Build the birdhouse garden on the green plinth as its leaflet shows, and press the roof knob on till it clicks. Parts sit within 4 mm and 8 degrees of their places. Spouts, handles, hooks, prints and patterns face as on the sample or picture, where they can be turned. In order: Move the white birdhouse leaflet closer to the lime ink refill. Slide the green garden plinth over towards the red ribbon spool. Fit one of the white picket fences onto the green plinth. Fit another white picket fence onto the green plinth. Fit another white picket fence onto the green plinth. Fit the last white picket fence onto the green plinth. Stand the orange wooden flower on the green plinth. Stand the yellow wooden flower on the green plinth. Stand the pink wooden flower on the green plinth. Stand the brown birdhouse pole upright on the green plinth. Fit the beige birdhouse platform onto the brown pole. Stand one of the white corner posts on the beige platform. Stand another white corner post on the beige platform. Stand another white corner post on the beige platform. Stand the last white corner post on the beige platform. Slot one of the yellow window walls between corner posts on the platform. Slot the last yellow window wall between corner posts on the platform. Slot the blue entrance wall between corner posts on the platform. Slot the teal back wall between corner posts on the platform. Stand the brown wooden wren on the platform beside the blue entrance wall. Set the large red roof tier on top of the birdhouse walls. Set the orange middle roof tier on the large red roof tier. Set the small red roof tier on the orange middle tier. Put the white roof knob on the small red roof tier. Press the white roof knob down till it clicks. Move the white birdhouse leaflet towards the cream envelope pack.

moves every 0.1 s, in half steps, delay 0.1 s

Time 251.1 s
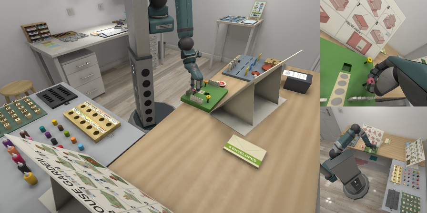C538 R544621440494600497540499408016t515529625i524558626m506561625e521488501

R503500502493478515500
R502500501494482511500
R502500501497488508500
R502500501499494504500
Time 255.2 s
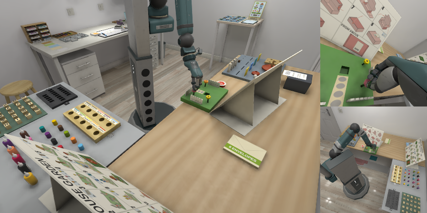C538 R544617440500600500531500405000t515537625i524554626m506552626e519485503

Rt500505500
Rt500505499i499497499m500497499
Rt501516494i497492497m499492496
Rt503525488i496487494m499488492
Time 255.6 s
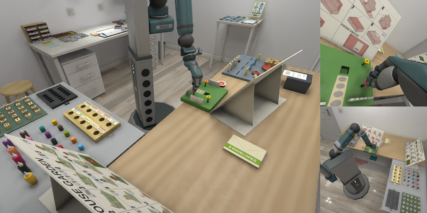C538 R544617440500600500531500405000t515542624i524550625m506550625e519485503

Rt502520491i497490495m499491494
Rt502512495i499493497m501495497
Rt501502499i499497499m503500500
Rt500498500i500499500m501502501
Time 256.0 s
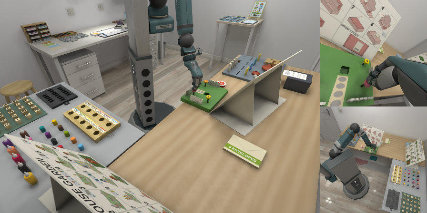C538 R544617440500600500531500405000t516545623i524551625m506548624e519485503

hold
R500508500
R500516500
R500522500
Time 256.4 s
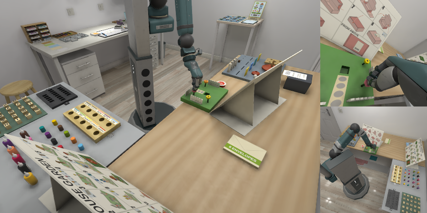C538 R544619440500600500531500405000t516543623i524551626m506549624e520486502

R499526502
R499526502t501514494i498492496m499494497
R498534503t503526487i496485493m498488493
R498534503t504532482i494482491m498485491
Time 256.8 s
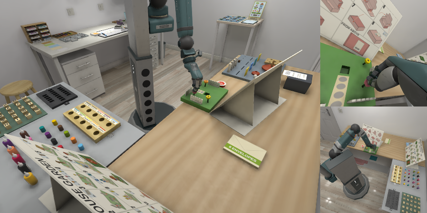C538 R545620439501600498531498405000t516546622i526548624m506546623e520488501

Ri493486493
R494522508t503530483m497489493
R492512507i493486493
R492504504m498489493
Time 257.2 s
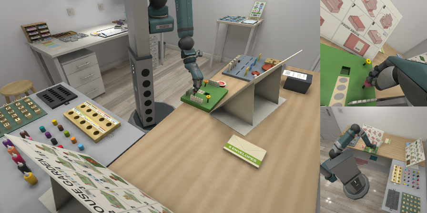C538 R545620440501600499531499405000t517548622i525548625m506545622e520488501

R492498504
R495496503
Rt503517490i494488494m500496498
Rt503517489
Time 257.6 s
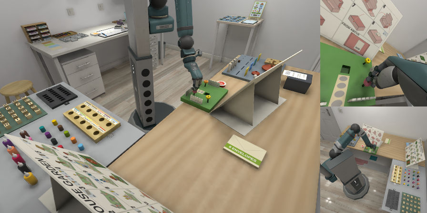C538 R544620440500600500531500405000t516554619i524547624m505540619e520487502

Rt504521486i494486492m499494496
Rt504516490i497487494m499497499
Rt503509495i499491497m499501502
Rt500504497i499495499m499503503
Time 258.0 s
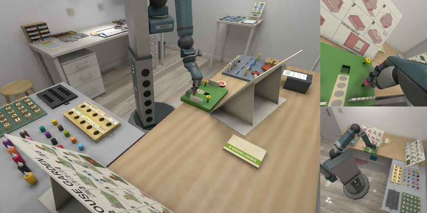C538 R544619440500600500531500405000t516554619i524548625m505540619e520487502

Rt499496499i500501501m500510504
Rt499480503i502513503m500521506
Rt498470503i502521503m500531506
Rt497468504i502522502m499527507
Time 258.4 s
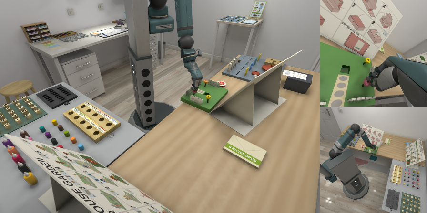C538 R544619440500600500531500405000t516546619i526555627m505548620e520487502

Ri501517502
Rt499490501i499506499m501509501
Ri499505499
Rt501499501i499503498
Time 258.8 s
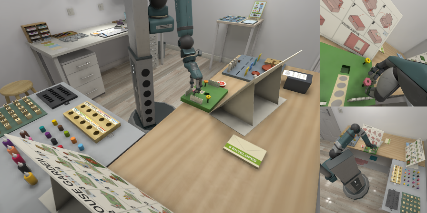C538 R544619440500600500531500405035t513521622i526570628m505572625e520487502

Rt501500501i499502498m501501500
hold
Rt501501501
hold
Rt501501501i499500499
hold
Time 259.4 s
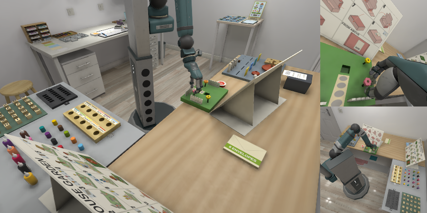C538 R544620440500600500531500405036t514522624i524572625m506573626e520487502

hold
Rt501500500
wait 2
R502508501
R504514501500498500500
R506516499499496502500
R506512499
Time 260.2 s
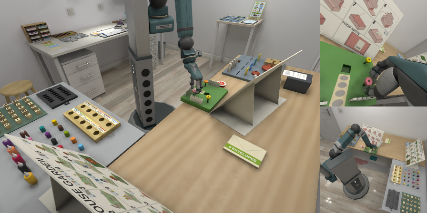C538 R544621440500600500532500405036t515522624i524572625m506573626e520489501

R503508500
hold
hold
hold
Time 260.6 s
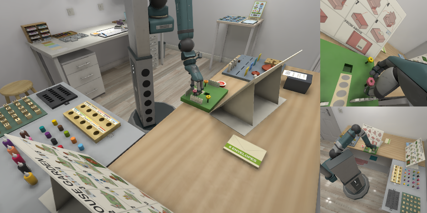C538 R545623440499600499533500406036t515522624i524572625m506573626e521490500

Rt500504500i500496500m500494499
hold
Rt500504500i500496500m500495500
Rt500504500i500496500m500496500
Ri500496500m500496500
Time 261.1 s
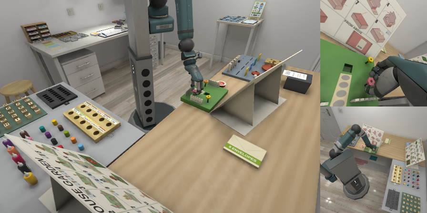C538 R545623440499600499533500406026t515526624i524567625m506567625e521490500

Rt500504500i500496500m500495500
Rt500499500i500496500m500496500
Ri500496500m500496500
Ri500496500m500495500
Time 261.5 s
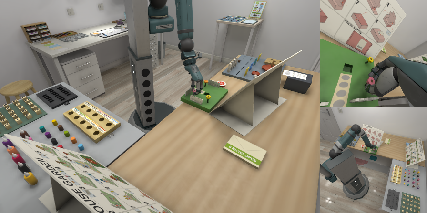C538 R545623440499600499533500406021t515527624i524562625m506562625e521490500

Ri500496500m500501500
Ri500496500
Ri500496500
Ri500495500
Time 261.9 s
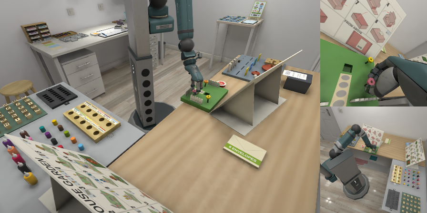C538 R545623440499600499533500406020t515526624i524558625m506562625e521490500

Rt500502500i499500500
Rt500506499i499499499m500498499
Rt500505499
Ri500498499m500497499
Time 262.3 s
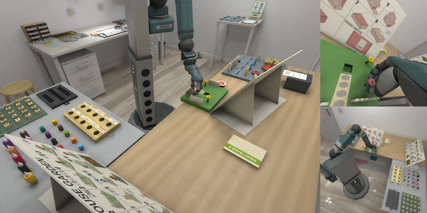C538 R545623440499600499533500406017t515528624i523557625m506562625e521490500

Rm500498500
Rt500504500i500497500
Rt500505499m500498499
hold
Rt500506499i499497499m500496499
hold
R497500500
R494500501
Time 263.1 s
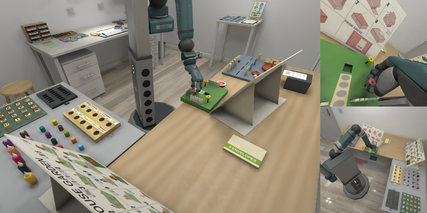C538 R545623440499600499533500406015t515528624i523556625m506561625e521490500

R493500499
R496500499502500501500
hold
hold
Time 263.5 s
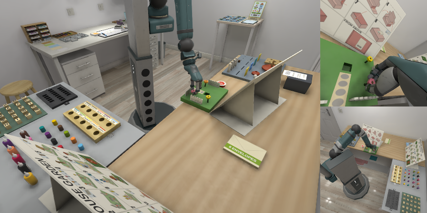C538 R544623440499600500533500406015t515528625i523556625m506560625e520490500

Rt500505499i500498499m500498499
Rt500502500i500499500m500499500
Rt500499500i500501500m500501500
Rt500497500i500503500m500503500
Rt500495500i500505500m500505500
Rt500490500i501515500m500511500
Rt500495500i500514500m500509500
Rt500499500
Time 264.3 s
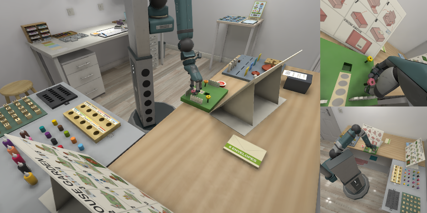C538 R544623440499600500533501406032t515521625i524566625m506569625e520490500

hold
Ri500501500
hold
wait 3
R500488500
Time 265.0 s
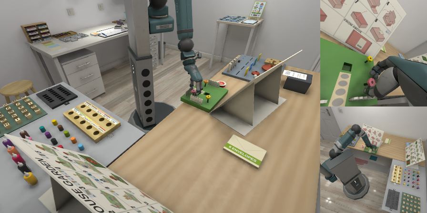C538 R544623440499600500533500406036t515521625i524572625m506572625e520490500

R500476500
R499472502
R499478502
R500488500
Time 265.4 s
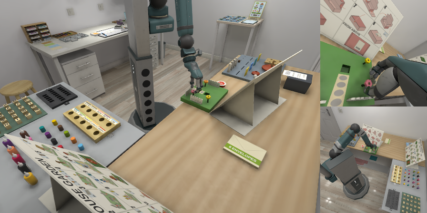C538 R544618440499600500533500406036t515521625i524572625m506572625e520486502

hold
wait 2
Rt500499500i500501501m500499500
Rt500492501i499510502m499490494
Rt500480501i496521501m499475477
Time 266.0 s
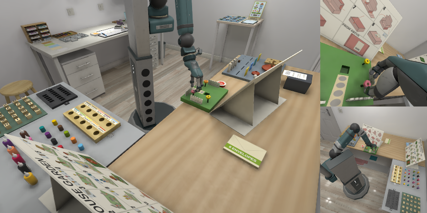C538 R544618440499600500533500406038t515520625i524575626m506570624e520485503

Rt500472499i494526499m499475462
Rt500474497i493523497m501484462
Ri495514497m501494475
Ri497506498
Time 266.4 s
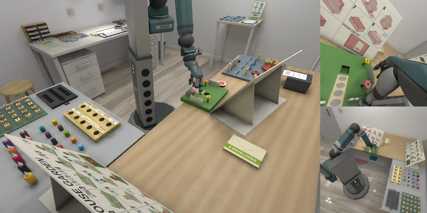C538 R544618440499600500533500406069t515491624i517604624m506544582e520485503

Rm501499494
Rm500500495
hold
R504498501t500512502i499494502
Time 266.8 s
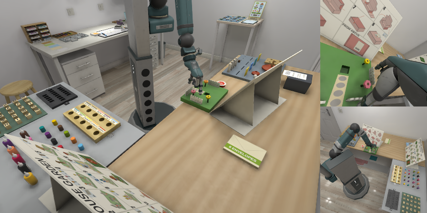C538 R544618440499600500533500406072t515488623i515605624m506544575e520485503

R518490504500496500500t501517502i500488502
R535480507498494499500t500516501i500488501
R557474515500490497500t500511500i500489500
R575472521501488498500t500503499i500491499
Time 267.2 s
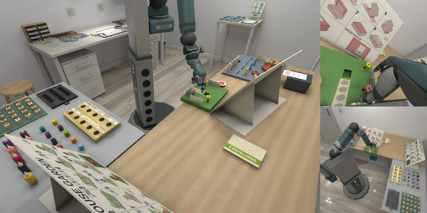C538 R551614442499600500537500407047t515506625i515591626m506544574e522483505

R588472524501486498500t500504500i500498500
R597472529501484498500t500511499i500492500m500500498
R600470531501484496500t500505500i500496500m501500500
R602472532501484496500t501510500i501488500m501500498
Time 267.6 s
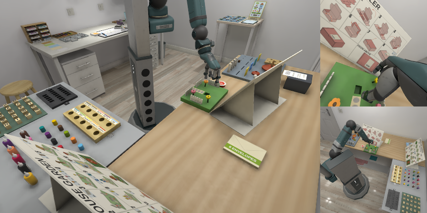C538 R570608447501600500547500412035t515514624i515583626m506544573e530480511

R602476532502484497500t500495500i500501500m500500501
R603476531502484497500
R603476531502486497500
R603478531502486497500
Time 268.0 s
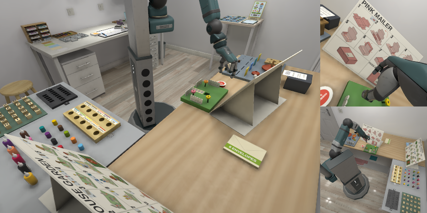C538 R591603453503600502557500418039t515510624i515584626m506543574e538480517

R602478532501486496500t500499500
R602478532501486496500
R602476532502486497500
R600474531502488497500
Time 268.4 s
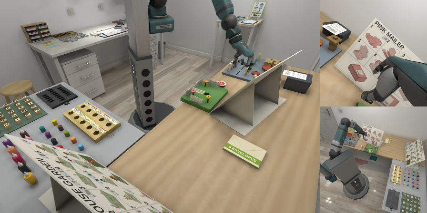C538 R612598460504600504565500424040t515509624i515584626m506544574e546482521

R600470531502488497500
R599472533502488497500
R600482531502490497500
R600496531502490497500
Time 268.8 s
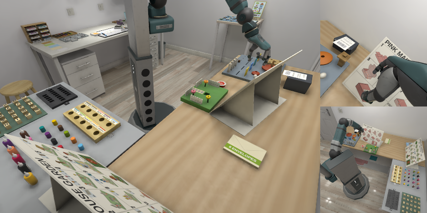C538 R633593466505600506571500429040t515509624i515584626m506544574e554487525

R600516531502490497500
R597532529501490496500
R590546528501492496500
R581552526501494498500
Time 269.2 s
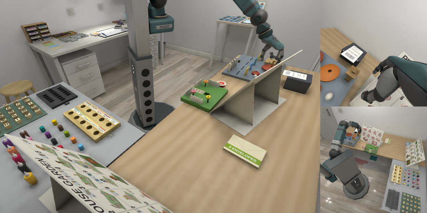C538 R654599472506600507575500434040t515509624i515584626m506544574e563501527

R567554522501494498500
R551552520500496497500
R530542511500498497500
R513530506
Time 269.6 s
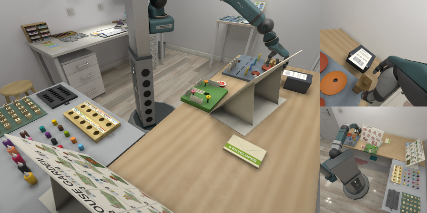C538 R665609476506599509577501437040t515509624i515584626m506544574e569517528

R504516501
R502508501
hold
hold
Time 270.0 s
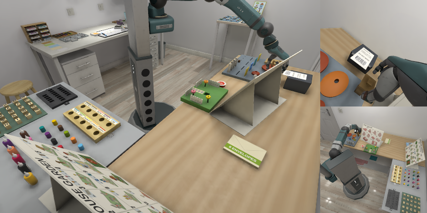C538 R665612476507599508577500437040t515509624i515584626m506544574e570520528

R500500500
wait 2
R499510502
R499518502
R499514502
R500504500
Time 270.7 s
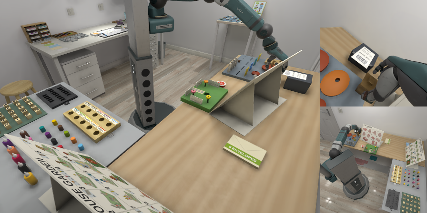C538 R665614476507599509577500437040t515509624i515584626m506544574e570521528

hold
hold
Rt500506500i500495500
hold
Ri500495500
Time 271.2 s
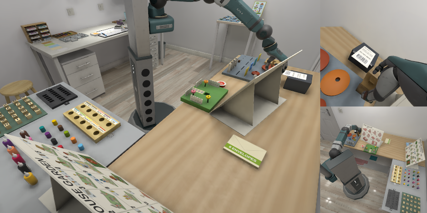C538 R665614476507599509577500437035t515512624i515581626m506544574e570521528

Rt500504500i500495500
Rt500503500i500495500
Rt500503500i500495500
Rt500504500i500494500
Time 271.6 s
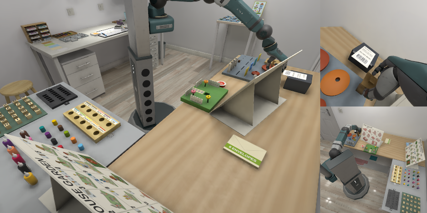C538 R665614476507599509577500437028t515516624i515575626m506544574e570521528

Rt500504500i500495500
Rt500499500i500499500
Rt501507499i501492498m500500499
Rt501515498i502485497m500500497
Rt501520496i502481495
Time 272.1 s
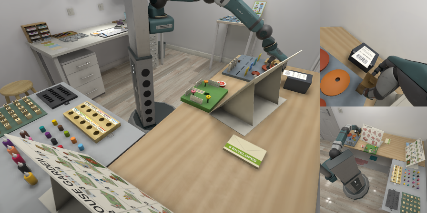C538 R665614476507599509577500437026t515517624i516572625m506543574e570521528

Rt501520496m500500497
Rt502521496i502480495m500500497
Rm500500497
Rm500500497
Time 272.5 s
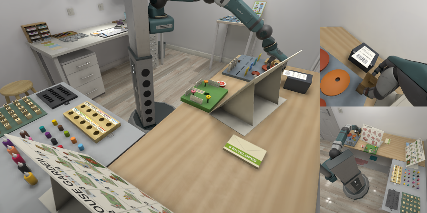C538 R665614476507599509577500437024t515519624i515572625m506544569e570521528

hold
Rm500500497
hold
R500490500m500500497
R500472500
